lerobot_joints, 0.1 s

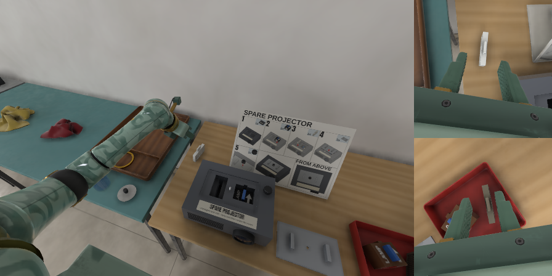R joints 45 88 -71 103 62 -46 -109, 428 -542 163, 48 -18 -86, -36 -93 0, 34. L joints 35 37 -26 96 65 -87 -144, 578 281 195, 55 -16 -82, -27 -96 0, 45. Torso joints 390. Base. Camera 125 28 671, 67 24 -70, 34 -94 0
{"right_j1.pos": 44.8, "right_j2.pos": 87.9, "right_j3.pos": -70.8, "right_j4.pos": 103.3, "right_j5.pos": 62.4, "right_j6.pos": -46.0, "right_j7.pos": -109.4, "right_grip.pos": 31, "left_j1.pos": 34.9, "left_j2.pos": 36.7, "left_j3.pos": -26.2, "left_j4.pos": 96.3, "left_j5.pos": 65.2, "left_j6.pos": -86.9, "left_j7.pos": -144.5, "left_grip.pos": 41, "t1.pos": 390.2, "forward.pos": 0.0, "left.pos": 0.0, "turn_left.pos": 0.0}

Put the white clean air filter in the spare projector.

{"right_j1.pos": 44.8, "right_j2.pos": 87.9, "right_j3.pos": -70.9, "right_j4.pos": 103.3, "right_j5.pos": 62.4, "right_j6.pos": -45.8, "right_j7.pos": -109.5, "right_grip.pos": 31, "left_j1.pos": 37.6, "left_j2.pos": 29.3, "left_j3.pos": -28.9, "left_j4.pos": 84.8, "left_j5.pos": 57.5, "left_j6.pos": -83.0, "left_j7.pos": -146.0, "left_grip.pos": 41, "t1.pos": 390.4, "forward.pos": 0.0, "left.pos": 0.1, "turn_left.pos": 0.0}
